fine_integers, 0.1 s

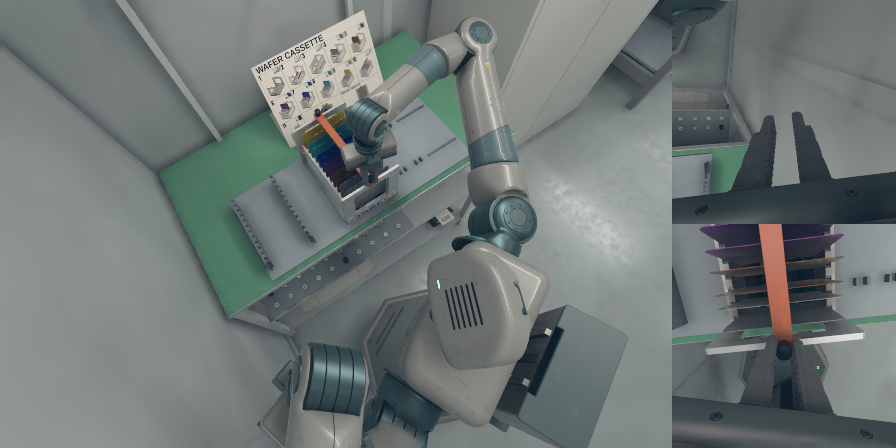R 413 -253 1074, 0 0 -100, -64 -77 0, 17. L 248 286 1304, 24 37 -90, 6 92 39, 20. Base. Camera 147 148 1948, 29 -25 -92, -83 -54 -12
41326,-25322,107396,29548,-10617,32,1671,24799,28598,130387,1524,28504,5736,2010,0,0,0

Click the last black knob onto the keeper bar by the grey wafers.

41361,-25319,107405,29553,-10629,20,2971,24792,28617,130377,1521,28494,5738,2010,5,12,2
